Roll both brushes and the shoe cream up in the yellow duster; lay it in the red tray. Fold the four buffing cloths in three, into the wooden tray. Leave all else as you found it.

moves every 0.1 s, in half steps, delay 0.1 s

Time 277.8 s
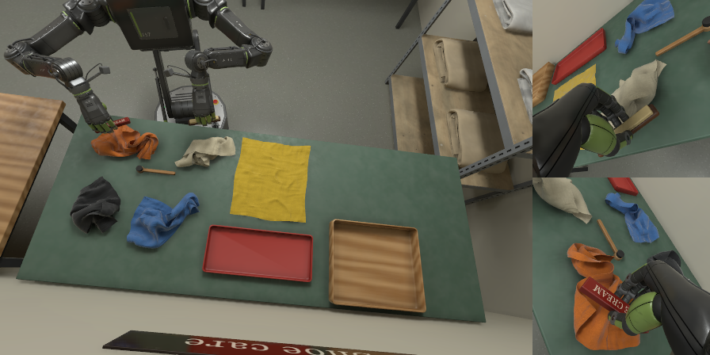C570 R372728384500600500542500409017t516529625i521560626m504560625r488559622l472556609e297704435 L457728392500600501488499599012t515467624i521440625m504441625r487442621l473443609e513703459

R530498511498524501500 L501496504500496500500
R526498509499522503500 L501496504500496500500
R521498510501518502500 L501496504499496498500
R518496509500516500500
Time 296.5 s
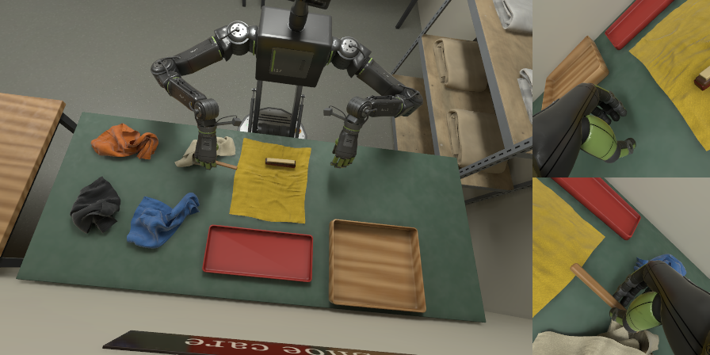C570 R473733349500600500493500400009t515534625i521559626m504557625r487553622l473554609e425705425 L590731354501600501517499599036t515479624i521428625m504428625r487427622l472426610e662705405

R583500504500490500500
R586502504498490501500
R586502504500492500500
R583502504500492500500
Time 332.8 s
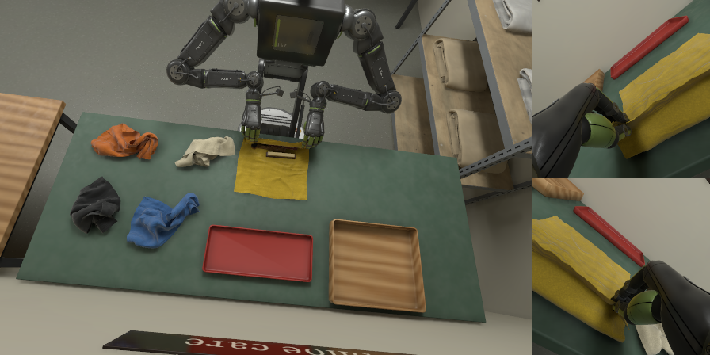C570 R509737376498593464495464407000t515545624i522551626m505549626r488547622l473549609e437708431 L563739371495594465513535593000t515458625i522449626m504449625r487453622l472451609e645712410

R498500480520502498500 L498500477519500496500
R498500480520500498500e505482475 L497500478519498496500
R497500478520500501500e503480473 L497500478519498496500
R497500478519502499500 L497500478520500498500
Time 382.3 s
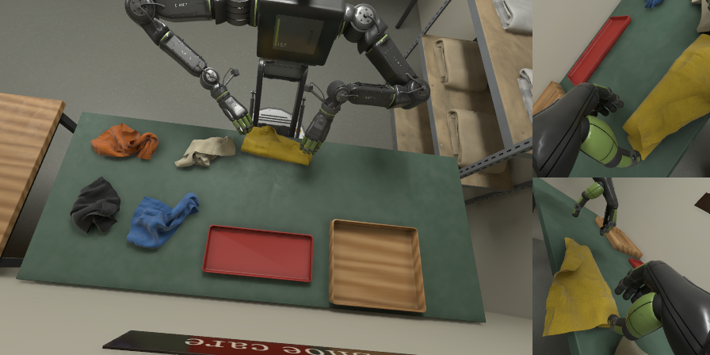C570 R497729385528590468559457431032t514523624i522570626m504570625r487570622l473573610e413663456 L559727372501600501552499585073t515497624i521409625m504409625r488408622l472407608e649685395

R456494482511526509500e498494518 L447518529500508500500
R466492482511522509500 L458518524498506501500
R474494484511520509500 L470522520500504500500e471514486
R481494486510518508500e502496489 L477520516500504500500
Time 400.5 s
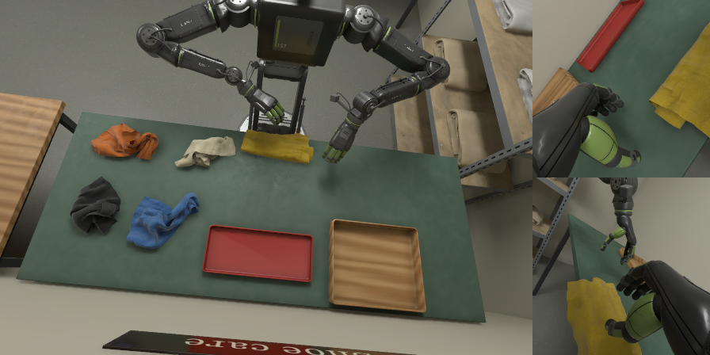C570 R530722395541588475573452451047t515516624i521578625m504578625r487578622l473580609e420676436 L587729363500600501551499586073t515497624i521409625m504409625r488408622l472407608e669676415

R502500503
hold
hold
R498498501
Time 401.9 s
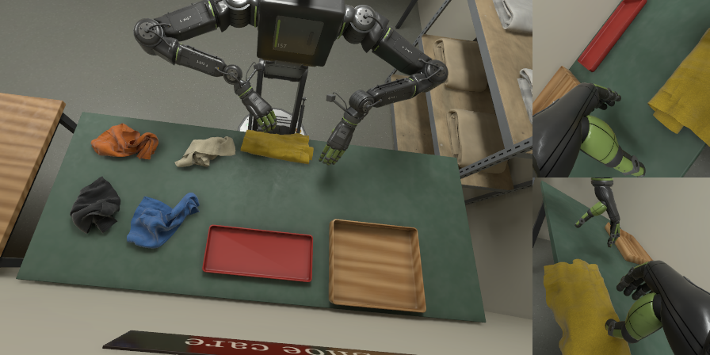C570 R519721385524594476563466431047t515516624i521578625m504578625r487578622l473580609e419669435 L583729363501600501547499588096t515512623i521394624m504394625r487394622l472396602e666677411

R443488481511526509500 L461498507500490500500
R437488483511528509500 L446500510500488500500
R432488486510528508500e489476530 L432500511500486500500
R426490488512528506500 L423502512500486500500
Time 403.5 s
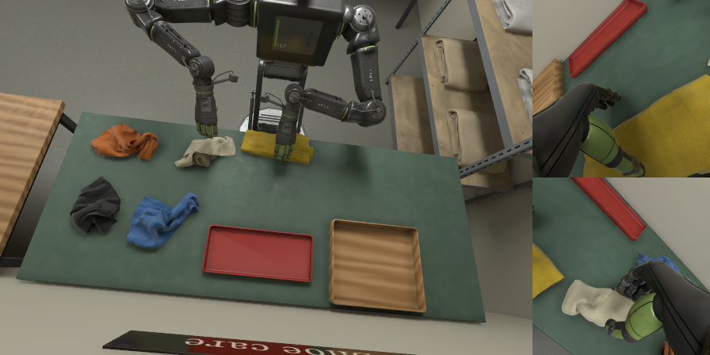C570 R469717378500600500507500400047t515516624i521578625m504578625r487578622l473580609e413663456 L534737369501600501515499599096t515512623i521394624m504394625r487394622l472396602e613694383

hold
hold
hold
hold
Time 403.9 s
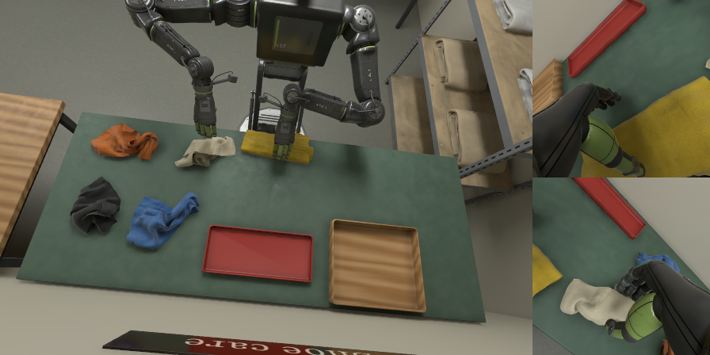C570 R469717378500600500507500400047t515516624i521578625m504578625r487578622l473580609e413663456 L534737369500600501515499599096t515512623i521394624m504394625r487394622l472396602e613694383

L503498501
L504500499
L506498501500498500500
L504498502
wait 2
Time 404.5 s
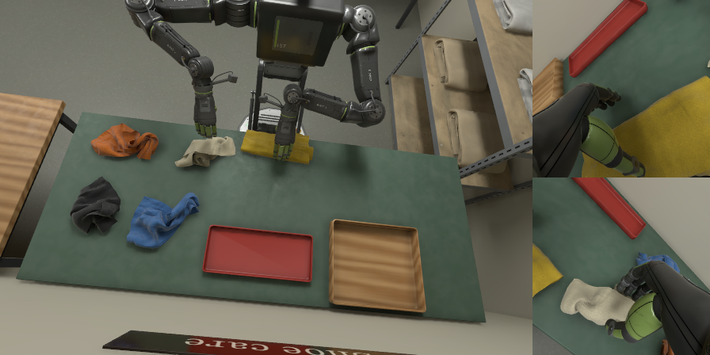C570 R469717378500600500507500400047t515516624i521578625m504578625r487578622l473580609e413663456 L534737369501600501515499599096t515512623i521394624m504394625r487394622l472396602e614694383

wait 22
L502516506
L503536508
L503542508
L503540505
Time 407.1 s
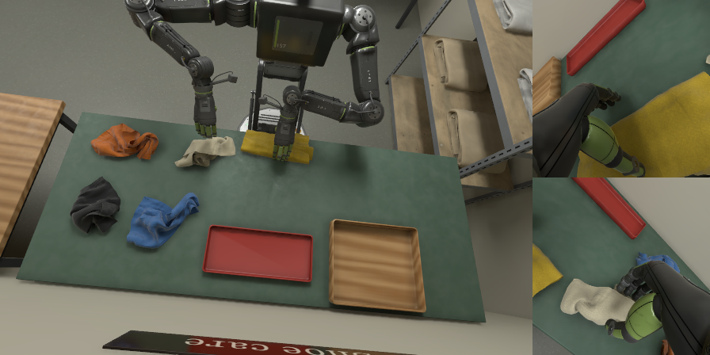C570 R469717378500600500507500400047t515516624i521578625m504578625r487578622l473580609e413663456 L534742370501600501515499599096t515512623i521394624m504394625r487394622l472396602e614698384

L502534503
L502526503
L501512502
hold
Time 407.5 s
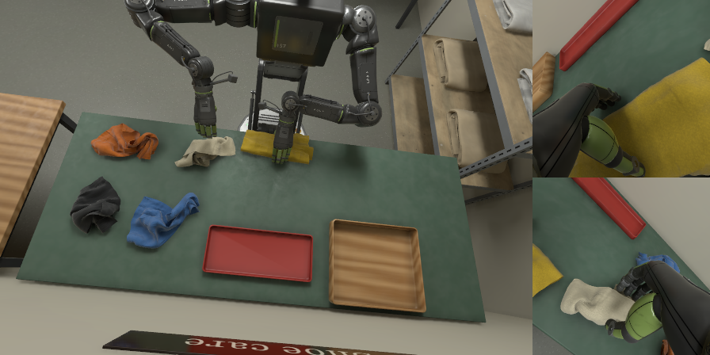C570 R469717378500600500507500400047t515516624i521578625m504578625r487578622l473580609e413663456 L534749370501600501515499599096t515512623i521394624m504394625r487394622l472396602e614701386

hold
L502498503
Lt500498501i500502501m500501500r500501500l500501500
Lt500489502i500509501m500505500r500504500l500503502
L503498501t500490501r500504500
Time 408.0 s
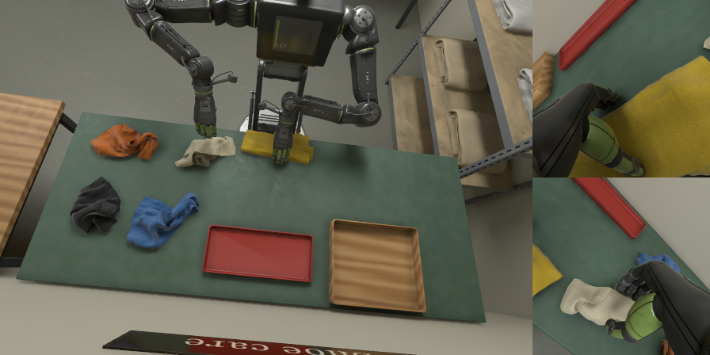C570 R469717378500600500507500400047t515516624i521578625m504578625r487578622l473580609e413663456 L534749371501600501515499599096t515511623i521395625m504395625r488394622l472397603e614701386

Lm500505500r500504500
Lt500496500i500504500m500505500r500504500l500502501
Lt500494500i500506500m500505500r500504500l500503502
Lt500494500m500505500r500504500
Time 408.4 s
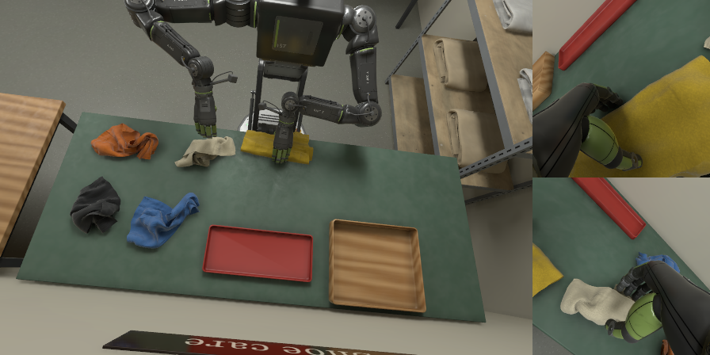C570 R469717378500600500507500400047t515516624i521578625m504578625r487578622l473580609e413663456 L534749370501600501515499599083t515501624i521405625m504401625r488400622l472399604e614701386

Lt500495500i500505500m500505500r500504500l500502501
Lt500494500i500505500m500505500r500504500l500504502
Lt500494500i500505500m500505500r500504500l500505502
Li500505500m500505500r500504500
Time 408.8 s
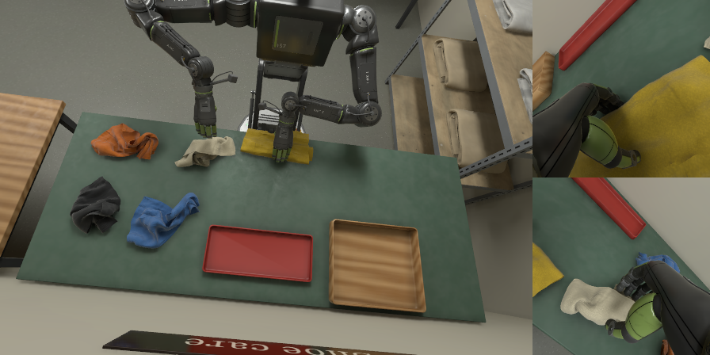C570 R469717378500600500507500400047t515516624i521578625m504578625r487578622l473580609e413663456 L534749370501600501515499599070t515495624i521412625m504408625r488405622l472404607e614701386

Lt500495500i500505500m500505500r500504500l500504501
Lt500496500i500505500m500505500r500504500l500508501
Lt500495500i500505500m500505500r500505500l500509501
Li500505500m500505500r500505500l500508501
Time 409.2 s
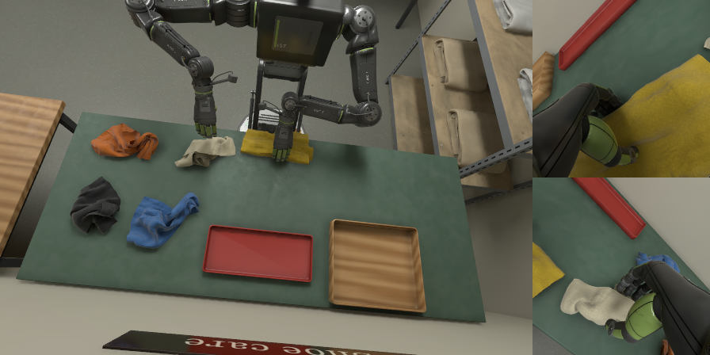C570 R469717378500600500507500400047t515516624i521578625m504578625r487578622l473580609e413663456 L534749370501600501515499599060t515490624i521417625m504414625r488410622l472412609e614701386

Lt500496500i500505500m500505500r500505500l500506500
Lm500505500r500505500l500506500
Lt501500500i500505500m500505500r500505500l500505500
Lm500505500r500505500l500506500
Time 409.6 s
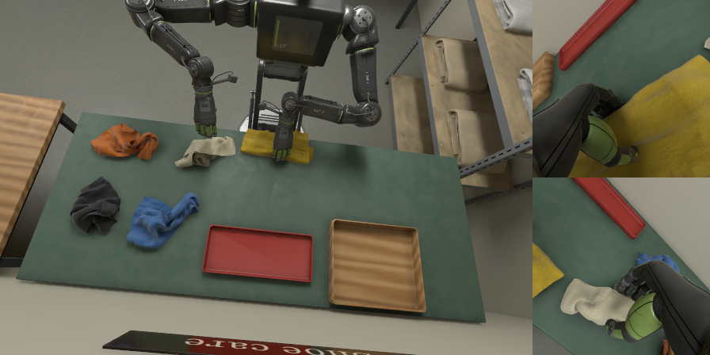C570 R469717378500600500507500400047t515516624i521578625m504578625r487578622l473580609e413663456 L534749370501600501515499599058t515491624i521418625m504418626r488416622l472421609e614701386

Lt500499500i500505500m500505500r500505500l500506500
Lt500499500i499500500m500506500r500505500l500505500
Li500499500r500505500l500505500
Lm500506499r500505500l500505500
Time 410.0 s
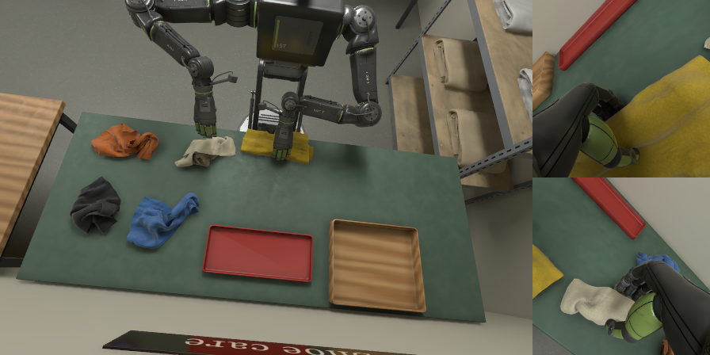C570 R469717378500600500507500400047t515516624i521578625m504578625r487578622l473580609e413663456 L534749370501600501515499599058t515494624i521420626m504421626r488422622l472428609e614701386

Lm500506499r500505500l500505500
Lt499497500m500506499r500506500l500505500
Ll500505500
Lm500506500r500506499l500505500
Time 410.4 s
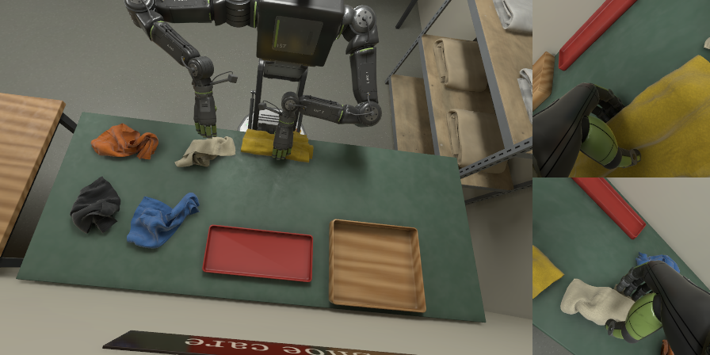C570 R469717378500600500507500400047t515516624i521578625m504578625r487578622l473580609e413663456 L534749370501600501515499599059t516496624i521420626m504424626r488425622l472434609e614701386

Lr500506499l501505500
Lt499496501m500506500r500506499l501505500
Lm500507499r500506500l500505500
Lt499496500m500507499r500506500l500505500
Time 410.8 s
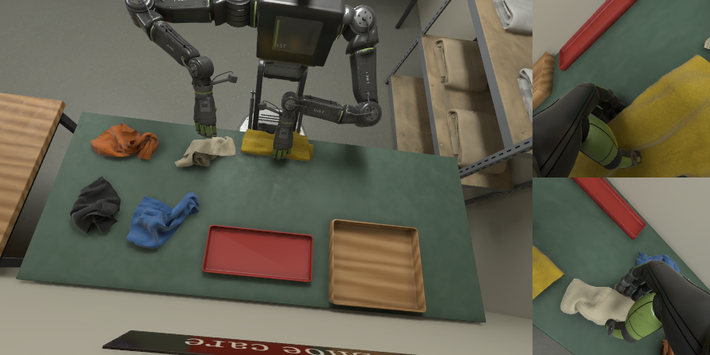C570 R469717378500600500507500400047t515516624i521578625m504578625r487578622l473580609e413663456 L534749370501600501515499599060t516498624i521420626m504426626r487428622l473440609e614701386

Lt499497500m500507499r500506500l500505500
Lt499498500m500507499r500507499l500506500
Lt499495501i500501500m500503499r501500499l499500500
Lt498487500i500504499m501504498l500484500
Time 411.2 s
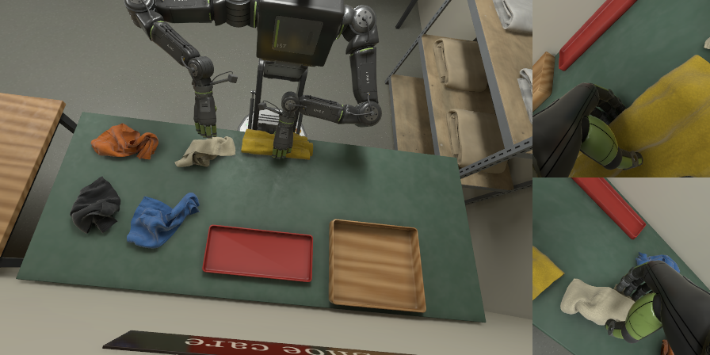C570 R469717378500600500507500400047t515516624i521578625m504578625r487578622l473580609e413663456 L534749370501600501515499599061t517501624i521420626m503430626r487432622l472445610e614701386

Lt499480500i499508499m501505498
Lt499477500i499508499m501507498
Lt499478499i500507499m500509497r500502500l501497499
R503498501 Lt499478499m500511497r500504500l500501500
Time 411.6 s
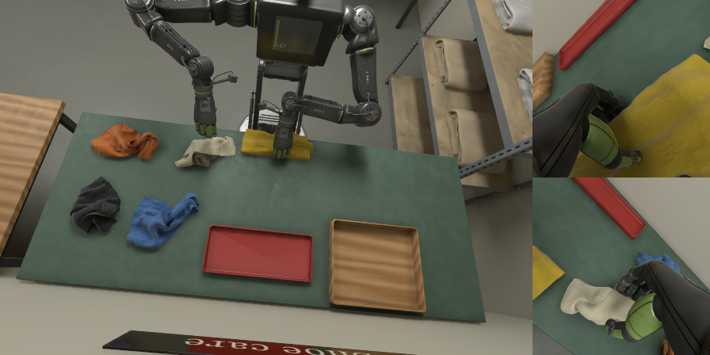C570 R469717378500600500507500400047t515516624i521578625m504578625r487578622l473580609e413663456 L534749371501600501515499599056t517497624i521425625m504427626r488429622l472429610e614701386

hold
Lt499478499l500501500
hold
hold
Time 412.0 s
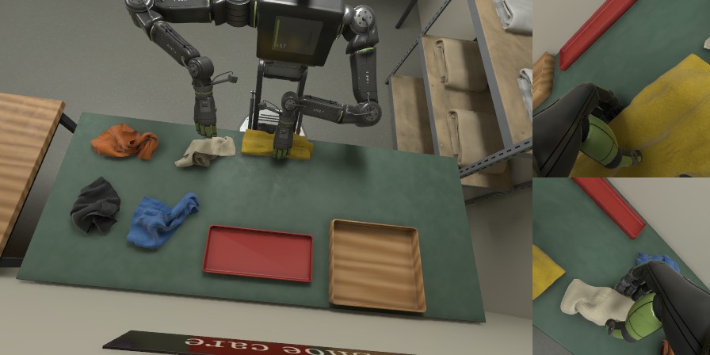C570 R469717378500600500507500400047t515516624i521578625m504578625r487578622l473580609e413663455 L534749370501600501515499599056t517497624i521425625m503427626r487430622l473431609e614701386

hold
hold
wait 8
L501494502
L503484501e498488494
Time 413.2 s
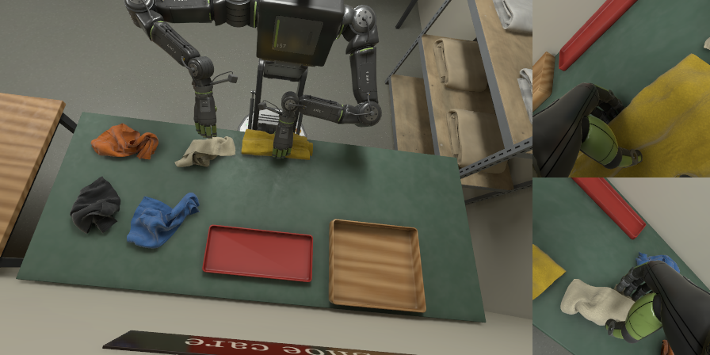C570 R469717378500600500507500400047t515516624i521578625m504578625r487578622l473580609e413663456 L534749371501600501515499599055t517496624i521425625m503427626r488431622l473431609e614701386

L503472501i500506500e499482491
L503466501t499483499m501510498r500502499l500501500
L502464499496500501500t499491499m501510498r500505500l500504500
L501460497494500502500t499495499i500504500m500509499r500507500l500507500
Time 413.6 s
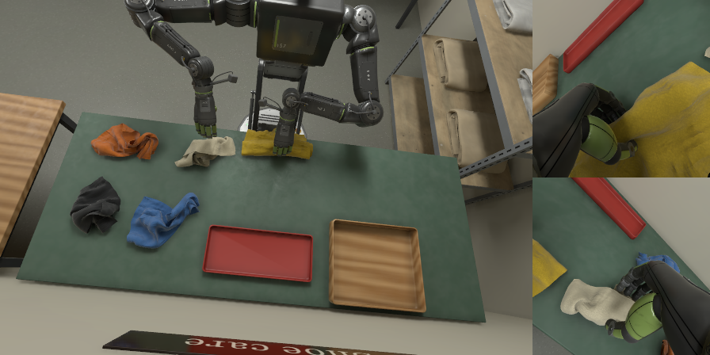C570 R469717377500600500507500400047t515516624i521578625m504578625r487578622l473580609e413663456 L534742370501600500515500599031t516479624i521431625m504437624r488434622l473432609e614697384

L501458497491500501500t500496500i500505500m500507500r500508500l500508500
L502458499491500501500t500494499i500506499m500506500l500506500
L502462496494500502500t499498501i500502501m500502501r500505500l500504500
L502476496496500501500t499497501i500502501m500503501r500505500l500505500
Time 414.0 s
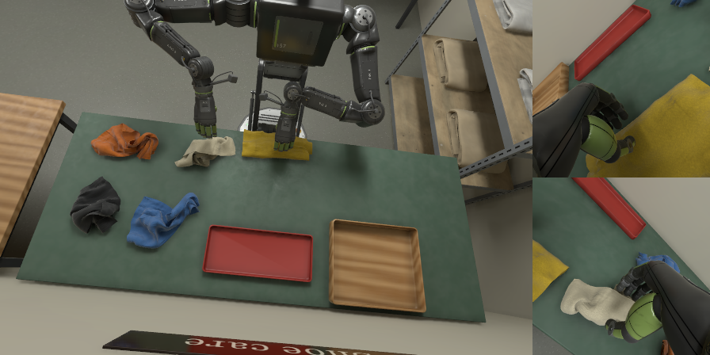C570 R469717378500600500507500400047t515516624i521578625m504578625r487578622l473580609e413663456 L534733369499600494515506599020t516475623i521436624m504444624r488442622l473440609e613694383

Lt499497501i500502501m500503501r500505500l500505500
Lt500495500i500505500m500504500r500505500l500505500
Lt500494500i500505500m500504500r500504500l500504500
Lt500494500i500505500
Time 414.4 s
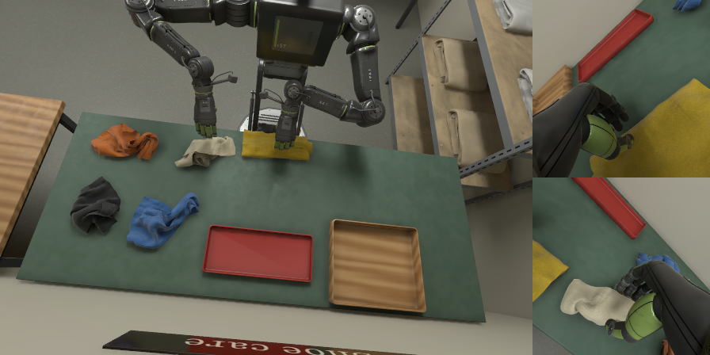C570 R469717378500600500507500400047t515516624i521578625m504578625r487578622l473580609e413663456 L534732368500600494514506599012t515471624i521440625m504448625r488448622l473446609e613694382

Lt500495500i500505500
Lt500494500i500506500
Lt500494500i500506500
Lt500495500i500506500
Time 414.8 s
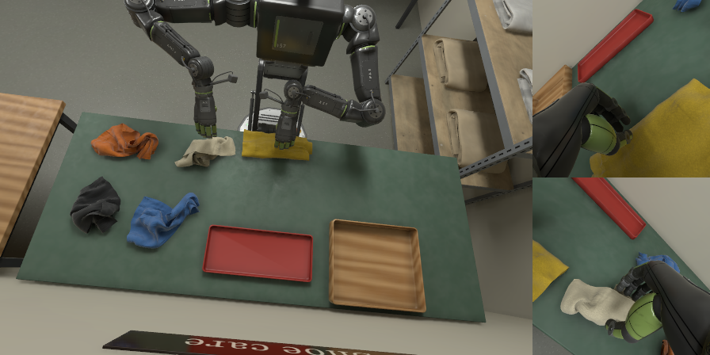C570 R469717378500600500507500400047t515516624i521578625m504578625r487578622l473580609e413663456 L534732368500600494514506599001t515464624i521446626m504449625r488449622l473447609e613694382

Lt500495500
Lt500495500
Lt500496499i500503499m500501500
Lt501492497m500503499
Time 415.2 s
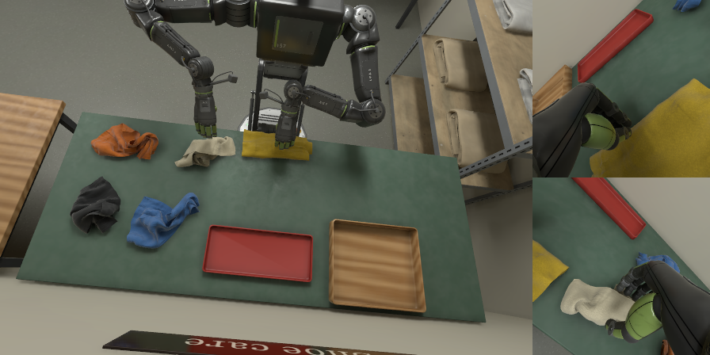C570 R469717378500600500507500400047t515516624i521578625m504578625r487578622l473580609e413663456 L534732368500600494514506599000t515460625i521449626m504450625r488449622l473447609e613694382

Lt501496499i500497501m500501500
Lt500513502i501484503m500487503r501505495l501502498
Lt499534503i503462502m499466504r503516476l507512489
Lt500542501i502458499m502456502r503515456l509518469
Lt501536499i501460496m503461499r501505454l505511458
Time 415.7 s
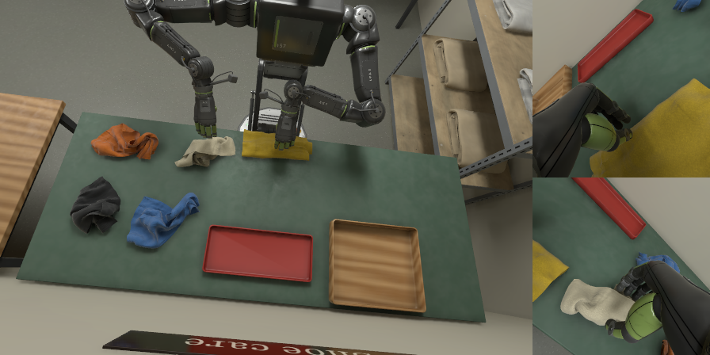C570 R469717378500600500507500400047t515516624i521578625m504578625r487578622l473580609e413663456 L534732368500600494514506599035t515478627i523427629m503429629r490461607l478455603e613694382

Lt501523497m503477497r500496472l500502467
Lt500515496i500486496m501486496r499496490l499497482
Lm500493498r500499498l500499495
Lt499503499i500499500m500498499l500500498
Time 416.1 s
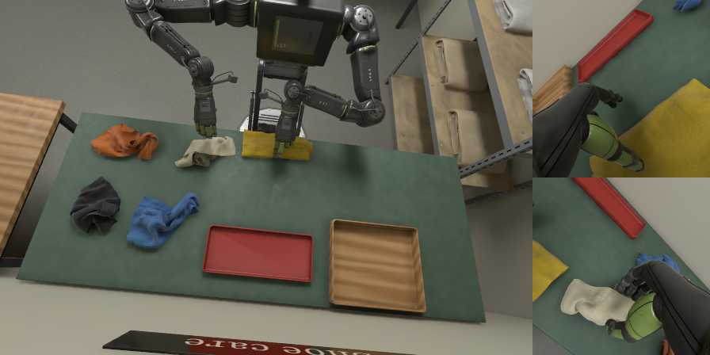C570 R469717378500600500507500400047t515516624i521578625m504578625r487578622l473580609e413663456 L534732368500600494514506599096t515509624i523397625m506396626r490462569l479462563e613694382

L506508505500496500500r500499499l500500498
L511522509503490501500t500499501
L512534511503486501500r500499499
L511540509503484501500r500499499l500499499
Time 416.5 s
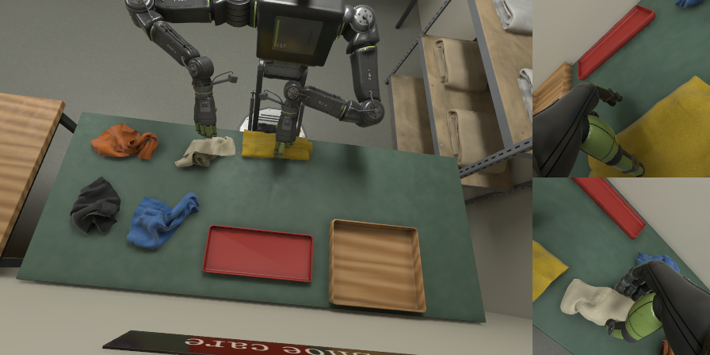C570 R469717378500600500507500400047t515516624i521578625m504578625r487578622l473580609e413663456 L535736369500600495510505599096t515511623i523396625m506396625r490461568l479462561e613697384

L507542507503490501500
L503540505503496501500r500499499
L503534501l500500499
L503528501
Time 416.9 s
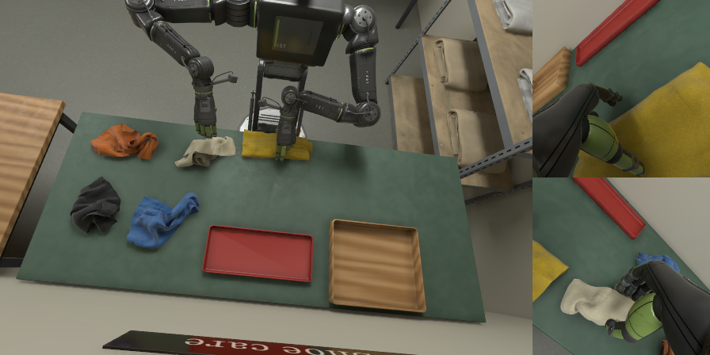C570 R469717378500600500507500400047t515516624i521578625m504578625r487578622l473580609e413663456 L536745371500600497503503600096t515510624i523396625m506396625r490460567l479461560e613702386

L501520502e498502501
L501514502
L501506502
hold
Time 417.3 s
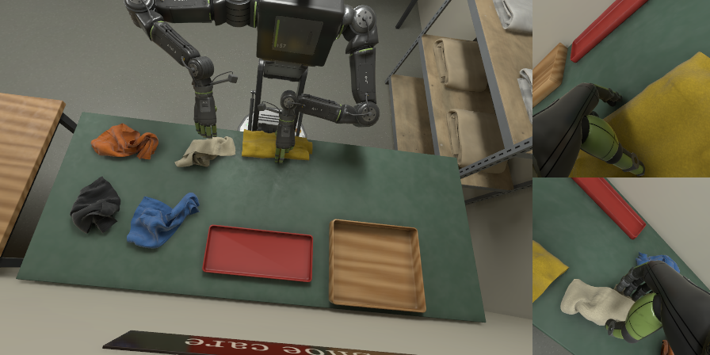C570 R469717378500600500507500400047t515516624i521578625m504578625r487578622l473580609e413663456 L536750371500600497503503600096t515510624i523396625m506396625r490460566l479461559e613703387

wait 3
L503500501t500493501i500506501m500504500
L503502501503500501500
L501502502i500505500m500505500
Lt500495500i500503500m500505500
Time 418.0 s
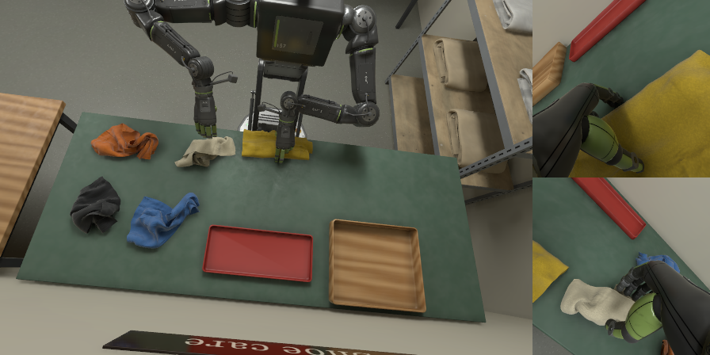C570 R469717378500600500507500400047t515516624i521578625m504578625r487578622l473580609e413663456 L536750370500600498503502600090t515505624i523402626m506399625r490460566l479461559e614703387

Lt500495500i500503500m500505500
L503500501t500495500i500504500m500505500
Lt500495500m500505500
Lt500494500i500503500m500505500
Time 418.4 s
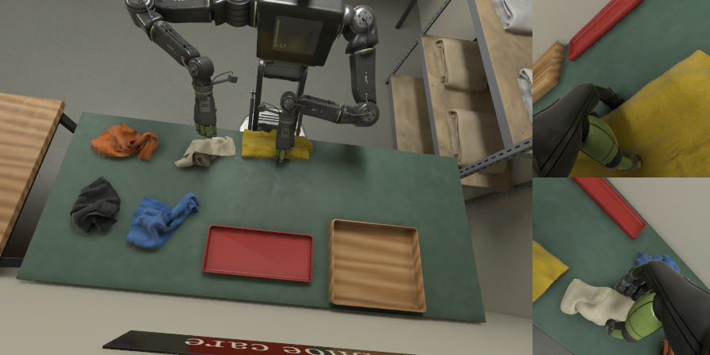C570 R469717378500600500507500400047t515516624i521578625m504578625r487578622l473580609e413663456 L536751371500600498503502600081t515502624i523406626m506405625r490460566l479461559e614703387

Lt500494500i501504500m500505500
Lt500494500m500505500
Lt500493501i500504500m500505500
Li500504500m500505500
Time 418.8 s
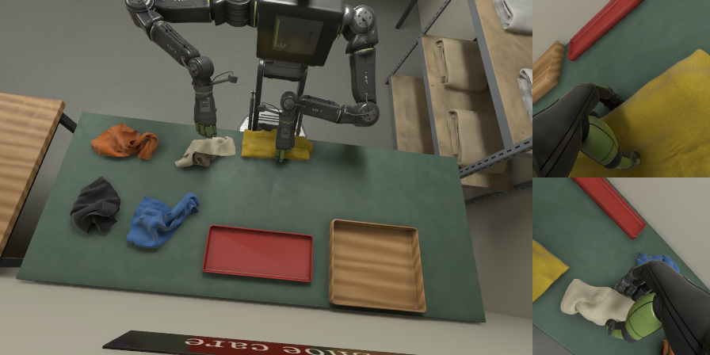C570 R469717378500600500507500400047t515516624i521578625m504578625r487578622l473580609e413663455 L536750371500600498503502600072t515497624i524410626m506411625r490460566l479461559e614703387

Lt501494501i500504500m500505500
Lt501496500i500504500m500505500
Li500504500m500505500
Li500504500m500505500
